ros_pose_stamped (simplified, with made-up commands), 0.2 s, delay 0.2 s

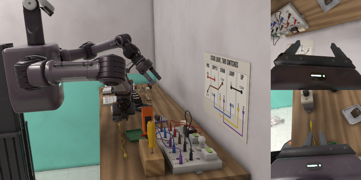R 418 131 70, 1 68 -73, 100 -2 -1, 22. L 609 187 252, 59 -30 -75, 46 89 0, 110. Base. Camera 337 -1224 546, 11 97 -23, 99 -12 -5
right_pose: {position: {x: 0.4176, y: 0.1310, z: 0.0702}, orientation: {x: -0.667, y: -0.648, z: -0.258, w: 0.262}}
right_gripper: {position: 0.0223}
left_pose: {position: {x: 0.6085, y: 0.1865, z: 0.2515}, orientation: {x: 0.222, y: 0.909, z: -0.081, w: 0.342}}
left_gripper: {position: 0.1099}
base: {forward: 0.0000, left: 0.0000, turn_left: 0.000}

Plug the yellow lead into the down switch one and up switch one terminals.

right_pose: {position: {x: 0.4008, y: 0.1480, z: 0.0527}, orientation: {x: -0.659, y: -0.654, z: -0.263, w: 0.263}}
left_pose: {position: {x: 0.6085, y: 0.1864, z: 0.2516}, orientation: {x: 0.223, y: 0.909, z: -0.081, w: 0.342}}
